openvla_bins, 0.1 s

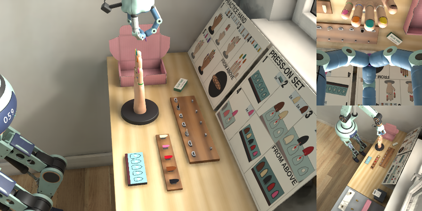R -43 -209 994, 15 75 64, 29 -66 70, 3, tips 0 -9 133, 8 4 132, -9 5 132. Camera 747, 2 -78 -62

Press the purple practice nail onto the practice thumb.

120 124 137 128 128 128 1 128 128 128 128 128 128 128 128 128
